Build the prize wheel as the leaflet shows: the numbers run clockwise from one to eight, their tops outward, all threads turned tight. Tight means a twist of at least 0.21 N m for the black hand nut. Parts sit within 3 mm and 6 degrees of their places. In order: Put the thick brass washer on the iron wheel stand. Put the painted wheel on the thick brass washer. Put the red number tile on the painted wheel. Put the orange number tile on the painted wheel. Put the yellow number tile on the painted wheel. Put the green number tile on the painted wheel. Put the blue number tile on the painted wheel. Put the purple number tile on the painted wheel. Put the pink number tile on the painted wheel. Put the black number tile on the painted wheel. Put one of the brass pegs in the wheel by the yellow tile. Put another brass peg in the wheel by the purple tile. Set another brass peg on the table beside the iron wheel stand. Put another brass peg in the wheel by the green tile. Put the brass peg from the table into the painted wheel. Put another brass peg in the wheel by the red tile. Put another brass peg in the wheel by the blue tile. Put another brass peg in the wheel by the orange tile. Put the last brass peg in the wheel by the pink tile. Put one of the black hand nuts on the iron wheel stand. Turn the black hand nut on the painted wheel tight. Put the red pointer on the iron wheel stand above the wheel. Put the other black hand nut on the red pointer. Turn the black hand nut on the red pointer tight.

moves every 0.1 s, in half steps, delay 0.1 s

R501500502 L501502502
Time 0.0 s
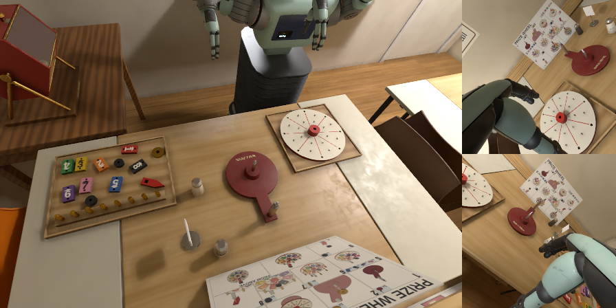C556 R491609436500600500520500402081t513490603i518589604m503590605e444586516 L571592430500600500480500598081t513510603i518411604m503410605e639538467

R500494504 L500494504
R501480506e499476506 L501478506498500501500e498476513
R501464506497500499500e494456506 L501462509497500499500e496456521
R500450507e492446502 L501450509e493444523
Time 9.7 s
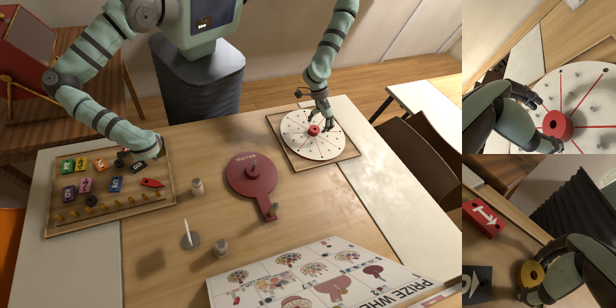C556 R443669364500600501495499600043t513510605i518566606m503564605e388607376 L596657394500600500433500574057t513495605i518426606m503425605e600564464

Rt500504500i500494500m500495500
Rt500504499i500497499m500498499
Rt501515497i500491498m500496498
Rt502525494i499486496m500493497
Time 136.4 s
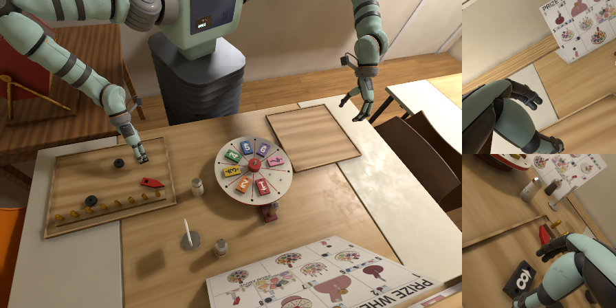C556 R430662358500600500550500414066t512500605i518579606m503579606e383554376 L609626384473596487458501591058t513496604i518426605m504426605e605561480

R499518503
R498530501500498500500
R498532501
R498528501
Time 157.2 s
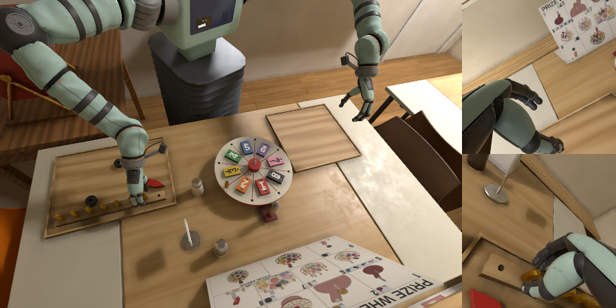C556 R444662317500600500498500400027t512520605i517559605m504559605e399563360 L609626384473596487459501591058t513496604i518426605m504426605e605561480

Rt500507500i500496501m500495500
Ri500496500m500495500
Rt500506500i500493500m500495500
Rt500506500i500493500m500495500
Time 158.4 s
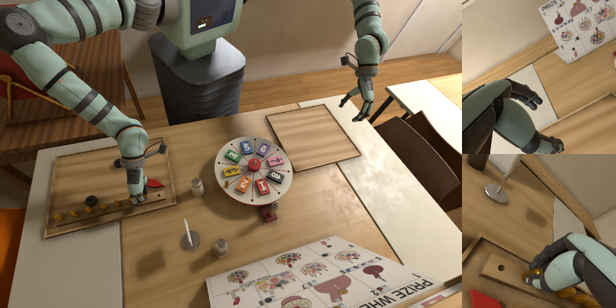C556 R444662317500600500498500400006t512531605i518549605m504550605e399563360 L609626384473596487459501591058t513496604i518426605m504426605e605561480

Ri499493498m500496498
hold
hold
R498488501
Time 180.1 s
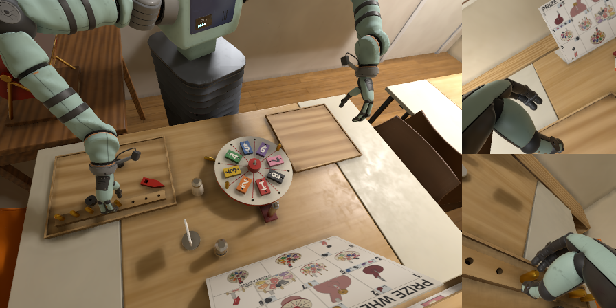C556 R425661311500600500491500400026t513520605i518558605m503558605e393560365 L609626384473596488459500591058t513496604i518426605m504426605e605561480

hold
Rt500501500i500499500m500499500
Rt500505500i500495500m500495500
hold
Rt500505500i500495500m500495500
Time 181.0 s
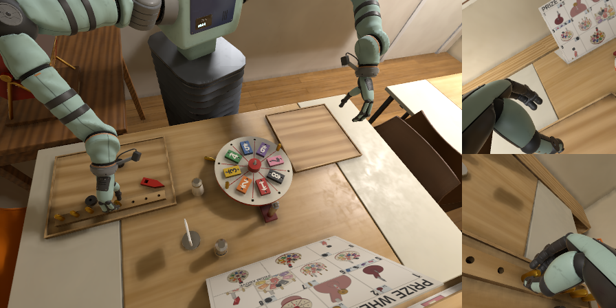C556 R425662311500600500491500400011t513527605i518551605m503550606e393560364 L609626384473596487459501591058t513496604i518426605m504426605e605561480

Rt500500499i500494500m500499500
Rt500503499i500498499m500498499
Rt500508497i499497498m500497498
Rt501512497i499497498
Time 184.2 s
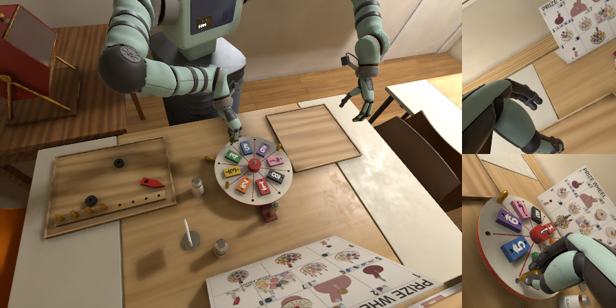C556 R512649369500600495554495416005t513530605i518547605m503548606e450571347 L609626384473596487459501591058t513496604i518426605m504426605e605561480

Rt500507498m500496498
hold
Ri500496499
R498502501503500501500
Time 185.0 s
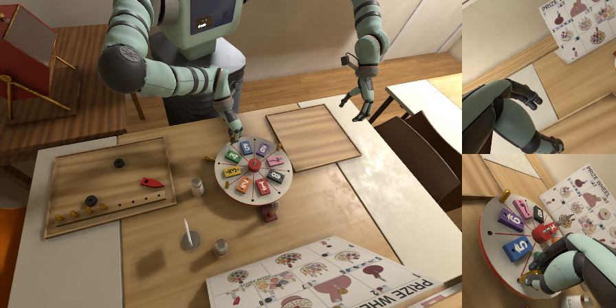C556 R512650369498600498554499416006t513529605i518548605m503548606e450571347 L609626384473596487459501591058t513496604i518426605m504426605e605561480

hold
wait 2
R496502500
hold
R498502501
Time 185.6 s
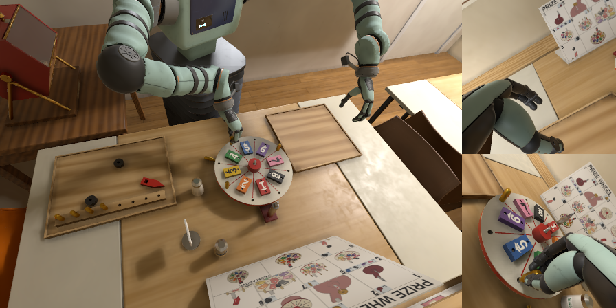C556 R511650369498600498554500416006t513529605i518548605m503548606e449571347 L609626384473596487459501591058t513496604i518426605m504426605e605561480

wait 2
R498504501501500497500
R498504501502500496500
hold
Rt499508497
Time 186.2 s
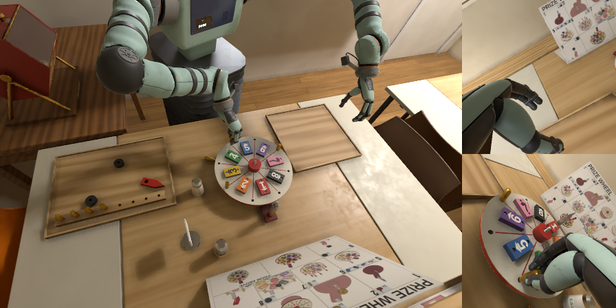C556 R511650369499600499554500416006t513529605i518548605m503548606e449571347 L609626384473596487459501591058t513496604i518426605m504426605e605561480

hold
hold
R498502501
hold
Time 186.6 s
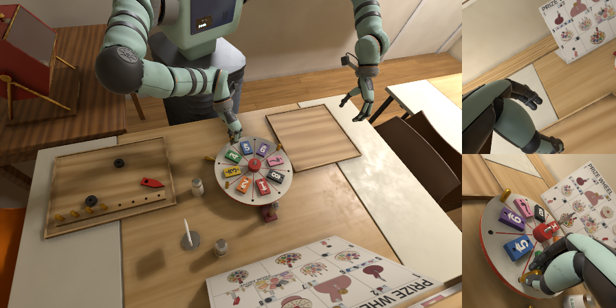C556 R511650369499600499554500416006t512530604i518548605m503548606e448571347 L609626384473596487459501591058t513496604i518426605m504426605e605561480

R499506503
R499510503
R498516501
R498520501
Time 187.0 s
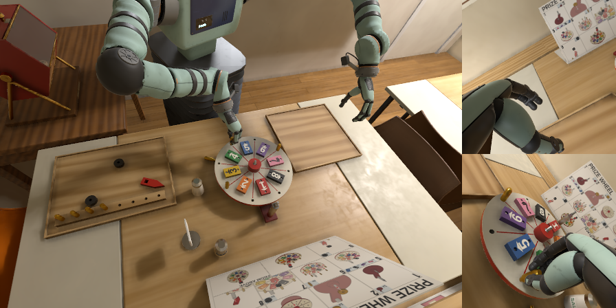C556 R511651369499600499554500416006t512530604i518548605m503548606e449572347 L609626384473596487459501591058t513496604i518426605m504426605e605561480

R498514501
hold
hold
Rt500505499i500497499m500497499
Rt500502500i500499500m500499500
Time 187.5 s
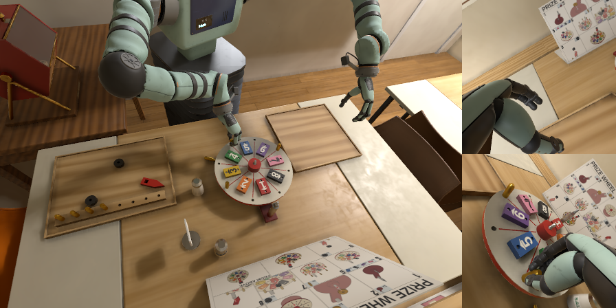C556 R511654369499600499554500416006t512530604i518547605m503548606e449574347 L609626384473596487459501591058t513496604i518426605m504426605e605561480

Rt500499500i500501500m500501500
Rt500499500i500502500m500502500
Rt500498500i500502500m500502500
Rt500498500i500503500m500503500
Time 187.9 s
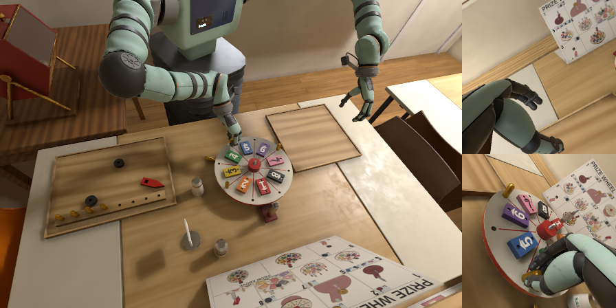C556 R511654369499600499554500416009t512528605i518549605m503549606e449574347 L609626384473596487459501591058t513496604i518426605m504426605e605561480

Rt500495500i500506500m500507500
Rt500492500i500509500m500509500
Rt500494500
hold
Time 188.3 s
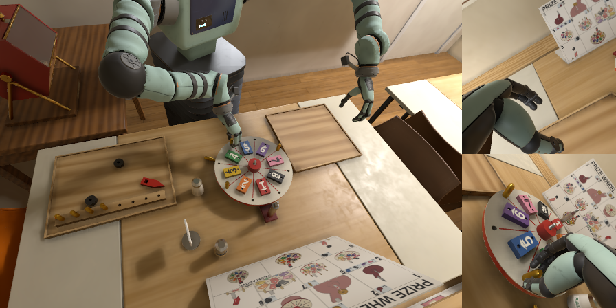C556 R511654369499600499554500416019t512523605i518554605m503555606e449574347 L609626384473596487459501591058t513496604i518426605m504426605e605561480

hold
hold
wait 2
R498498501
R498480501
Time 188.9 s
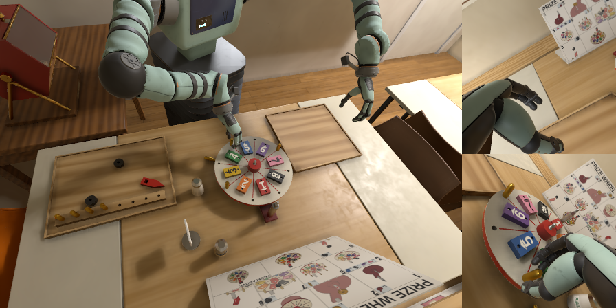C556 R511654369499600499554500416027t512520605i518559606m503559606e449574347 L609626384473596487459501591058t513496604i518426605m504426605e605561480

R498458501500498500500e493464500
R496448500500490500500e478452499
R492448498499476498500e458454500
R483466496501454497500e426466501
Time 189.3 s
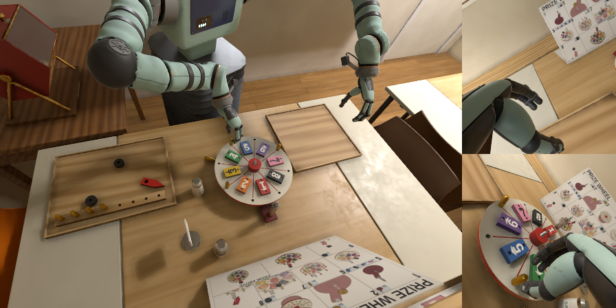C556 R511644369500600499559499419027t512520605i518559606m503559606e446568347 L609626384473596487459501591058t513496604i518426605m504426605e605561480

R476488491501434497500e404474505
R472508489498424497500e407482510
R473520491497420495500e424488514
R474526492498420497500
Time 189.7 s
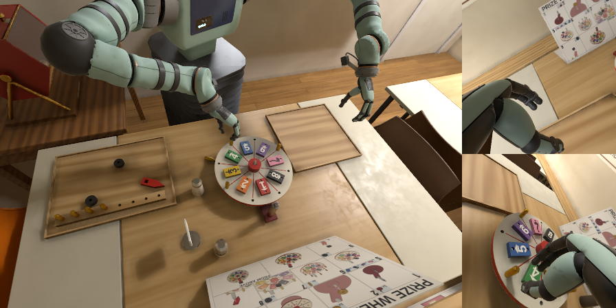C556 R506643367502600499590497457027t512520605i518559606m503559606e429562348 L609626384473596487459501591058t513496604i518426605m504426605e605561480

R471528492496422498500
R473530491496422498500
R475532490498422497500
R475530490495422496500
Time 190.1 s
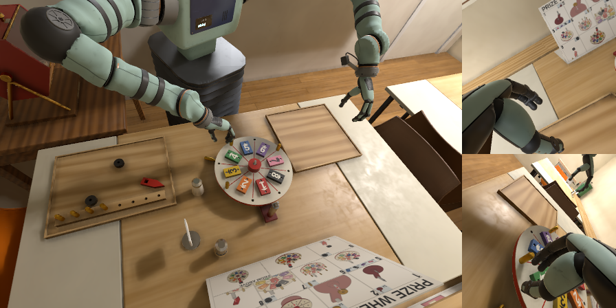C556 R501649365506600498599495516027t512520605i518559606m503559606e423557350 L609626384473596487459501591058t513496604i518426605m504426605e605561480

R472528489493422497500e579466498
R473530491493422500500e568490496
R473532491491422501500e545514493 Le500500500
R471536492491422501500e528530492
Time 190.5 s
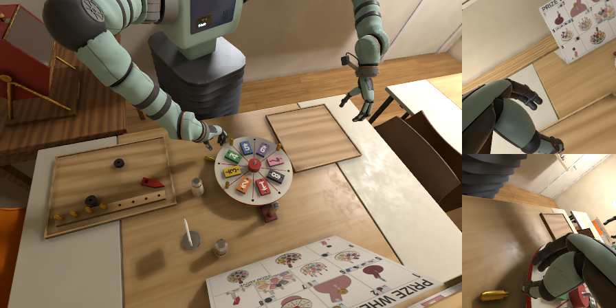C556 R496654363510599497573494568027t512520605i518559606m503559606e436551349 L609626384473596487459501591058t513496604i518426605m504426605e605561480

R473536491491424501500e523540491
R477538493494438501500e514542492
R483536496494456501500e507540493
R491522496496476500500
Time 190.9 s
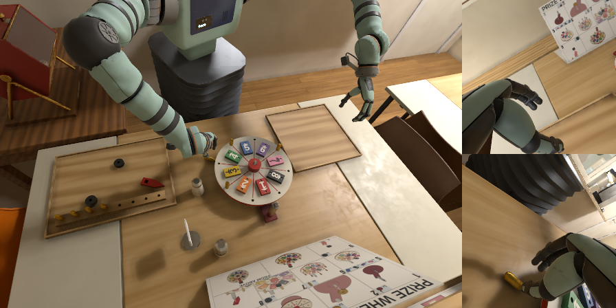C556 R491662361512599498530498595027t512520605i518559606m503559606e440559348 L609626384473596487459501591058t513496604i518426605m504426605e605561480

hold
hold
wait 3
R501500502
hold
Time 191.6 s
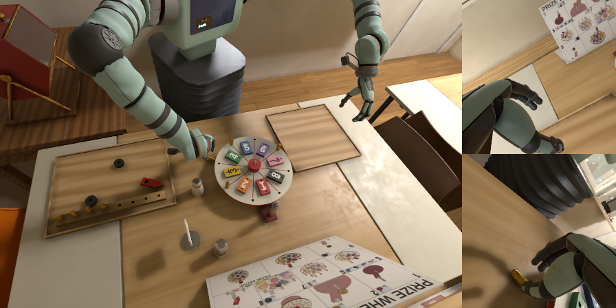C556 R490664360512599497524500597027t512520605i518559606m503559606e441562347 L609626384473596487459501591058t513496604i518426605m504426605e605561480

hold
hold
R499522503
R497540502e500542496
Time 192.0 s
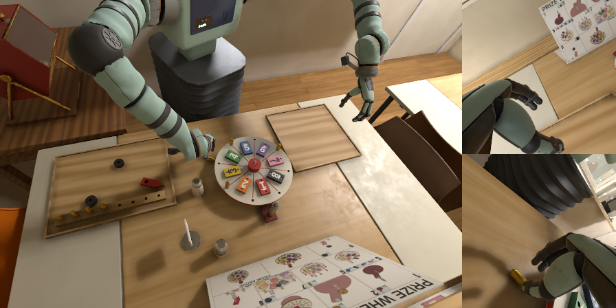C556 R490664360512599497524500597027t512520605i518559606m503559606e441561347 L609626384473596487459501591058t513496604i518426605m504426605e605561480

R498538501e498540497
R498528501
R498516501
hold
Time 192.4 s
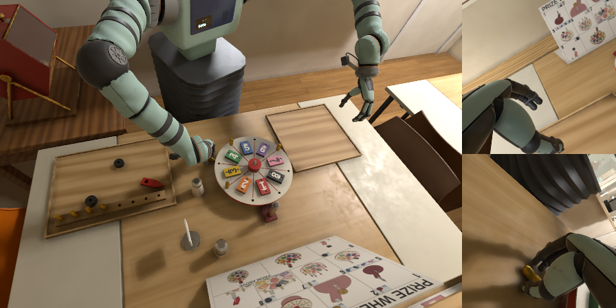C556 R490671360512599498524499597027t512520605i518559605m503559606e441568347 L609626384473596487459501591058t513496604i518426605m504426605e605561480

hold
Ri500501500m501500499
Rt501505500i500497500m501496499
Rt501507500i500495500m501494500
Rm500495500
Rt500506500i500494500m500495500
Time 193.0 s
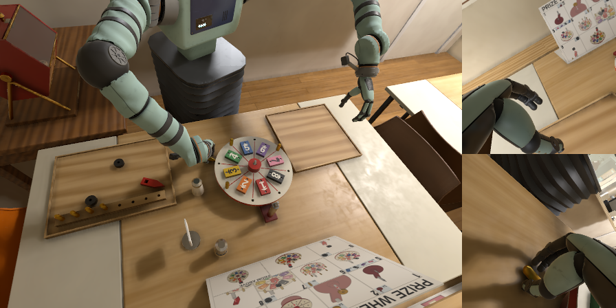C556 R490671361512599498524499597021t513523605i518558606m504556605e441569347 L609626384473596487459501591058t513496604i518426605m504426605e605561480

Rt500505500i500494500m500495500
Rt500505500i500493500m500495500
Rt500505500i500492499m500495500
Rt500500499i500492499m500500499
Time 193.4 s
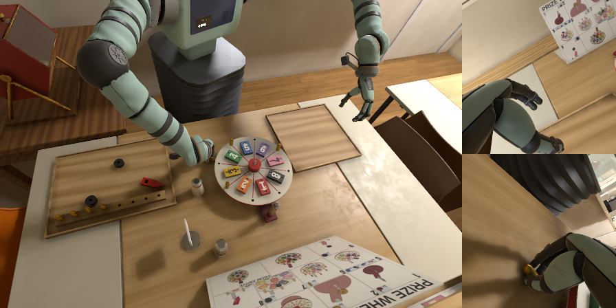C556 R490671361512599498524499597011t513529605i518553606m504551606e441569347 L609626384473596487459501591058t513496604i518426605m504426605e605561480

Rt500504499i500496499m500498499
Rt500509497i500494498m500497499
Rt501514496i499492497m500496499
Rt501514495i499491497m500495498
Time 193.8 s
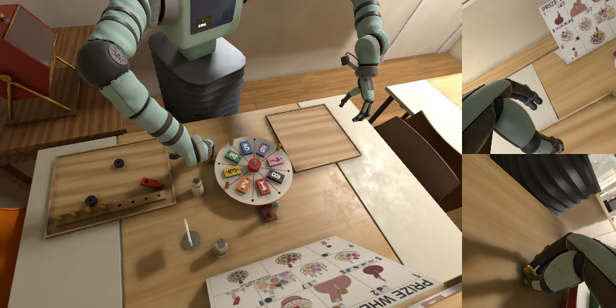C556 R490671361512599498524499597009t513529605i518551606m504550606e441569347 L609626384473596487459501591058t513496604i518426605m504426605e605561480

hold
hold
R498496501t501512496
R499484503500500500500
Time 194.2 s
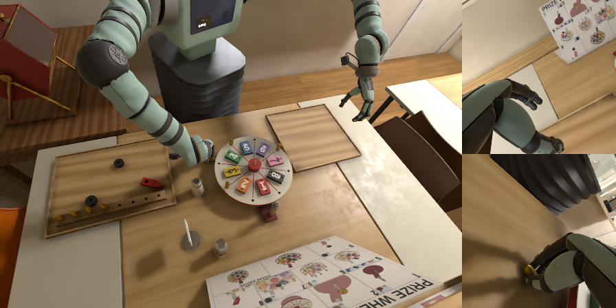C556 R490671361512599498524499597008t513530605i517551606m503550606e441569347 L609626384473596487459501591058t513496604i518426605m504426605e605561480

R501474502
R500466500
R499452503e479468504
R499440503e468464506
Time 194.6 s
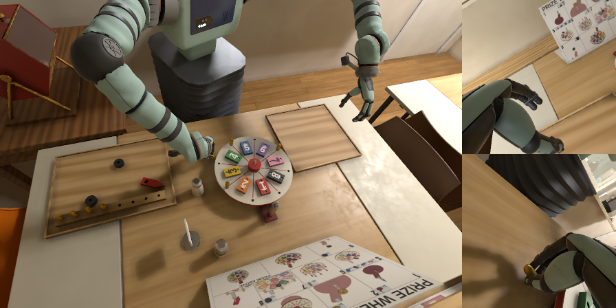C556 R490666361512599498524499597008t513530605i517551606m503550606e440564347 L609626384473596487459501591058t513496604i518426605m504426605e605561480

R498436501
R500438500502506499500
R502446496506528487500e430486512
R501458494509552473500
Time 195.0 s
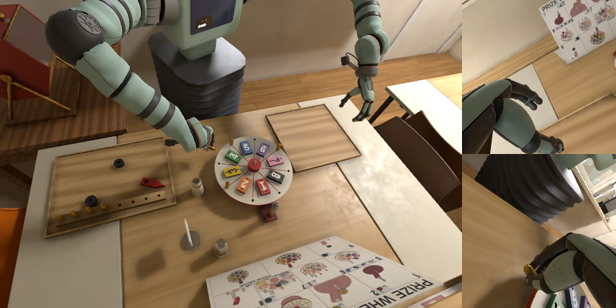C556 R490652361513599497526499597008t513530605i517551606m503550606e433556348 L609626384473596487459501591058t513496604i518426605m504426605e605561480

R502472492514566466500
R504482491521574461500
R503488489527576460500
R502494487531574460500
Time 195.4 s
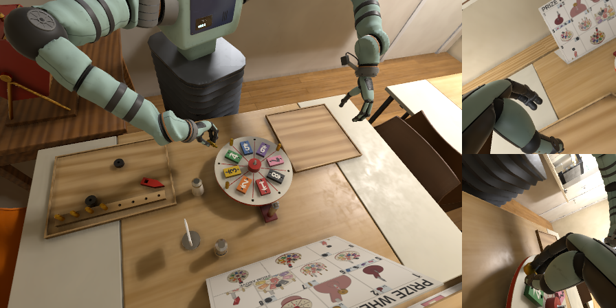C556 R492644359534594497564479574008t513530605i517551606m503550606e411560353 L609626384473596487459501591058t513496604i518426605m504426605e605561480

R502498487536572459500
R500500488540570459500
R502502487545566458500e455570530
R502502487549564458500e474566523
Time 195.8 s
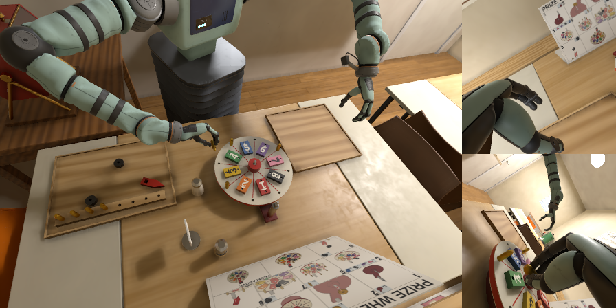C556 R494642356558581497580444523008t513530605i517551606m503550606e396574361 L609626384473596487459501591058t513496604i518426605m504426605e605561480

R503504486554562458500
R503506486556558458500
R504508488562552459500
R505508490565548460500
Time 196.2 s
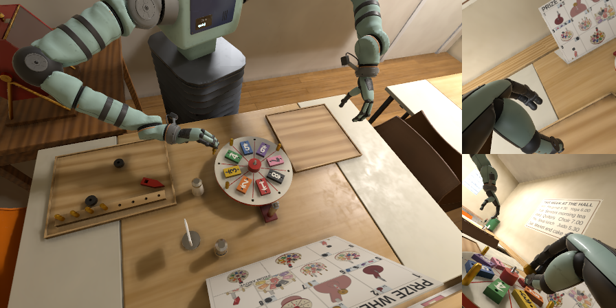C556 R496641353579562495556426464008t513530605i517551606m503550606e391587365 L609626384473596487459501591058t513496604i518426605m504426605e605561480

R505508490568542458500
R505510490570538457500
R505514490573532458500
R505518490574526459500
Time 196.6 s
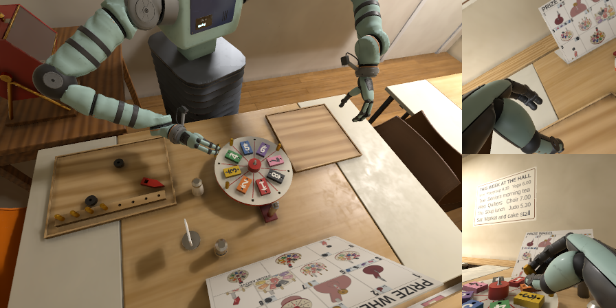C556 R497641350592538494517446418008t513530605i517551606m503550606e393600368 L609626384473596487459501591058t513496604i518426605m504426605e605561480

R506526491567520464500e517530501
R506534494555514471500e517526501
R502540496532506483500
R500538500510502494500
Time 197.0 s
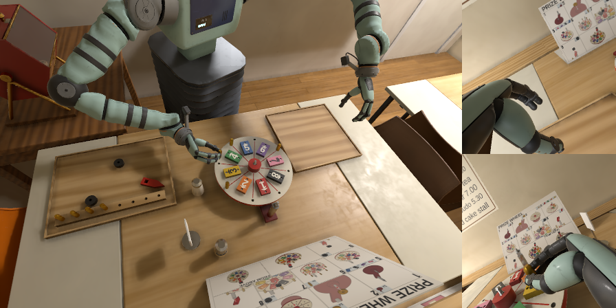C556 R499646348599515493494491401008t513530605i517551606m503550606e396607369 L609626384473596487459501591058t513496604i518426605m504426605e605561480

R499524503
hold
R498502501501500502500
R498502501
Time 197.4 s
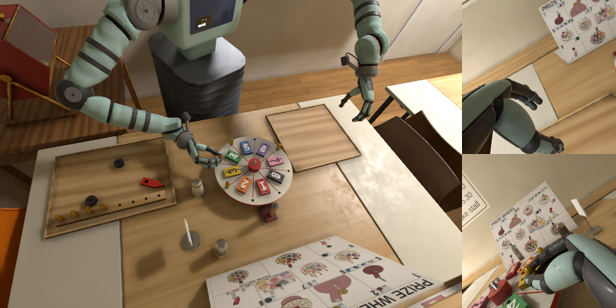C556 R499651348599512492493496400008t513530605i517551606m503550606e397611371 L609626384473596487459501591058t513496604i518426605m504426605e605561480

hold
hold
R497506502498500501500
R496510500
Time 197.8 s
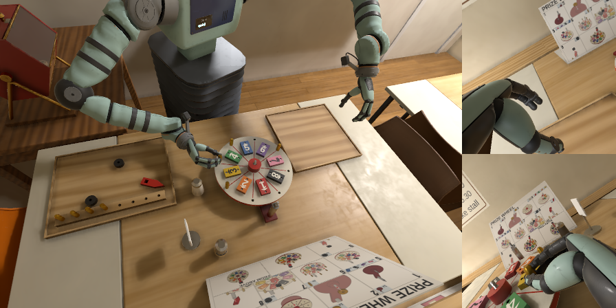C556 R499651348599513493493497400008t513530605i517551606m503550606e397610370 L609626384473596487459501591058t513496604i518426605m504426605e605561480

R496508500499500503500
hold
R498500501500500500500
hold
hold
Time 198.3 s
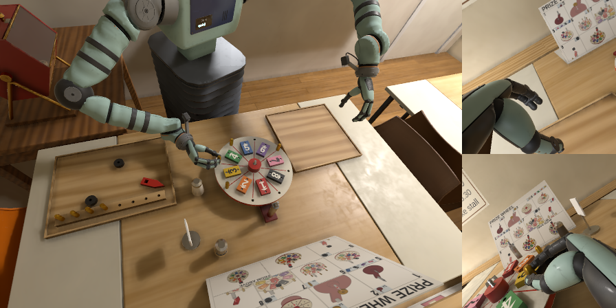C556 R499652348599514493493496400008t513530605i517551606m503550606e397610371 L609626384473596487459501591058t513496604i518426605m504426605e605561480

R499506503
R499510503
R499516503
R499518503
R498512501
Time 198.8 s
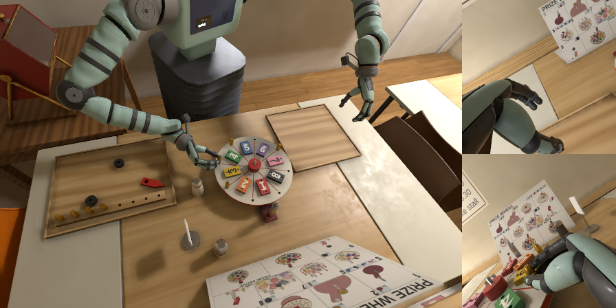C556 R499654348599514493493496400008t513530605i517551606m503550606e397612371 L609626384473596487459501591058t513496604i518426605m504426605e605561480

hold
hold
R501502502t501509498i500493498m500496499
Rt500503499i500498499m500499499
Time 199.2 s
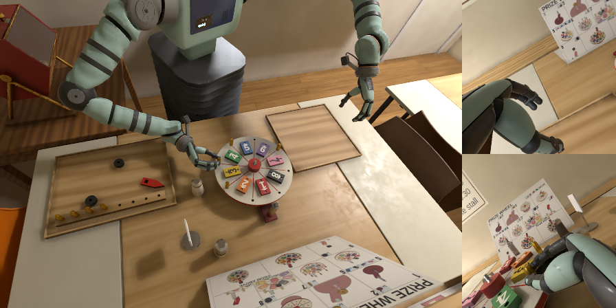C556 R499655348599514492493496400008t513530605i517551606m503550606e398613371 L609626384473596487459501591058t513496604i518426605m504426605e605561480

Rt500499500i500501500m500501500
Ri500502500m500502500
Rt500499500i500502500m500502500
Rt500498500i500502500m500503500
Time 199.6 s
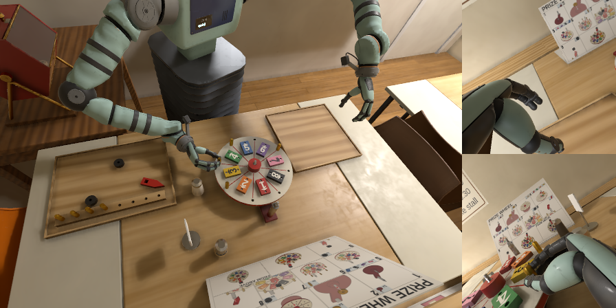C556 R499655348599514492493496400011t513528605i518552606m503551606e398613371 L609626384473596487459501591058t513496604i518426605m504426605e605561480

Rt500494500i500505500m500505500
Rt500491500i500507500m500508500
Ri500506499m500506499
hold
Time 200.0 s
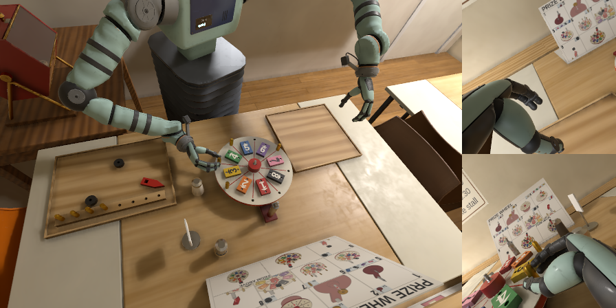C556 R499655348599514492493496400021t513523605i518557606m503557606e398613371 L609626384473596487459501591058t513496604i518426605m504426605e605561480

Rm500501500
hold
R498500501
R498490501i500499500
R498476501
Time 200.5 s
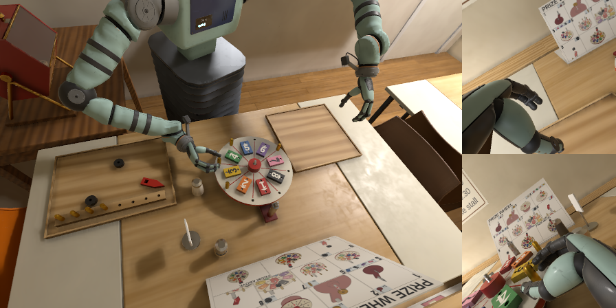C556 R499655348599514492493496400029t512519605i518560605m503560605e398613371 L609626384473596487459501591058t513496604i518426605m504426605e605561480

R498468501
R497462502498500501500
R490458504487498510500
R480458505476494522500
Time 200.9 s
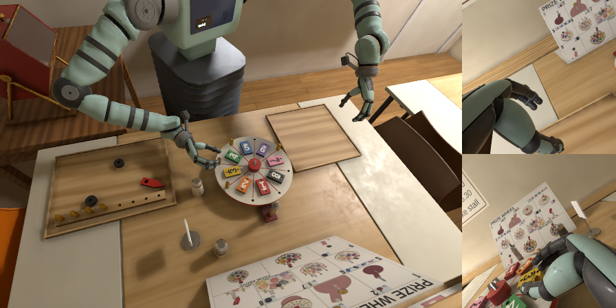C556 R498649348599514492493496400029t512519605i518559605m503560605e396608370 L609626384473596487459501591058t513496604i518426605m504426605e605561480

R466472507464490534500
R460488508457486541500
R460496508455480544500
R459498506455476544500
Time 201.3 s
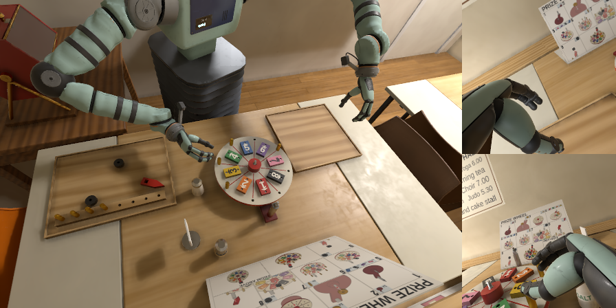C556 R492643349593536493504471404028t512519605i518559605m503560605e390596369 L609626384473596487459501591058t513496604i518426605m504426605e605561480

R458500507457472545500
R459500509462468545500
R460500508463466544500
R460500508465462543500
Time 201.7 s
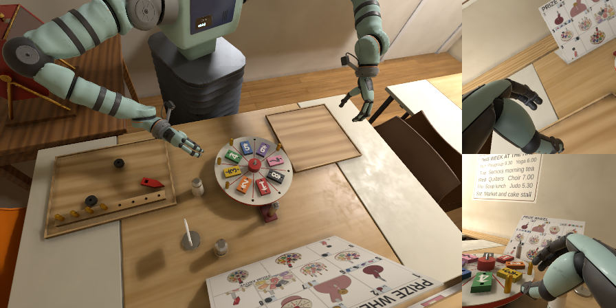C556 R482643351577563494536449422028t512519605i518559605m503560605e386580369 L609626384473596487459501591058t513496604i518426605m504426605e605561480

R460500508469460545500
R460500508473458545500
R462502507477454542500
R462502507481454542500
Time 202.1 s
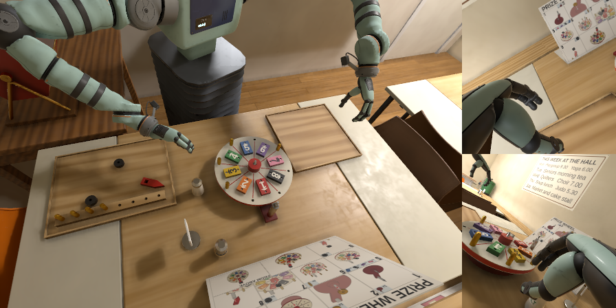C556 R473644352553584496573452451028t512519605i518559605m503560605e385564370 L609626384473596487459501591058t513496604i518426605m504426605e605561480

R464502503487464536500
R467502499493472530500
R470502497496476528500
R465504493498482527500
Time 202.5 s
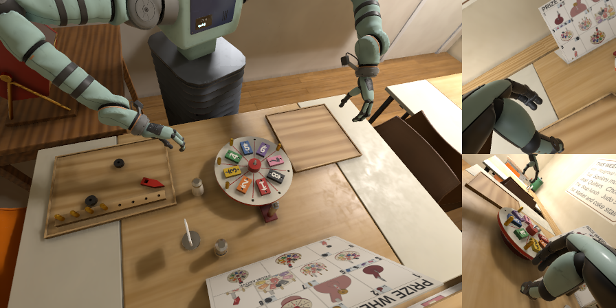C556 R464644353529596498594471480028t512519605i518559605m503560605e385555373 L609626384473596487459501591058t513496604i518426605m504426605e605561480

R457504487499488529500
R449504482502496529500
R436506464504524526500
R427508442506554517500
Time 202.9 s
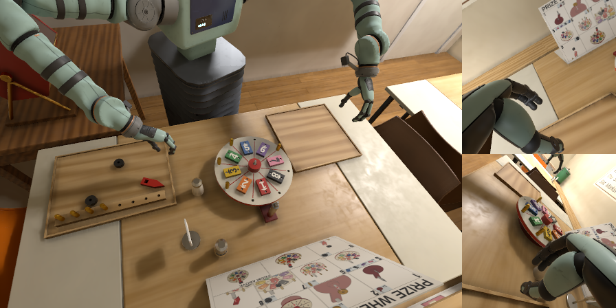C556 R455645349509600499599491489028t512519605i518559605m503560605e386550374 L609626384473596487459501591058t513496604i518426605m504426605e605561480

R428506432504574510500
R430506433500582504500
R433508433498586501500
R436508434500586500500
